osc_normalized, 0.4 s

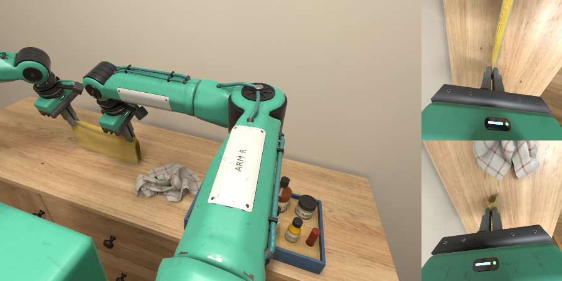R 576 131 127, 29 0 -96, -96 0 -29, 4. L 577 341 130, 31 0 -95, -95 0 -31, 4. Base. Camera 71 -267 561, 78 22 -58, 32 -95 7

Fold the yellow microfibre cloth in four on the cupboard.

[-0.422, -0.005, -0.330, -0.007, -0.181, -0.001, 1.00, -0.428, -0.001, -0.327, -0.003, -0.182, 0.002, 1.00, 0.000, 0.000, 0.000]
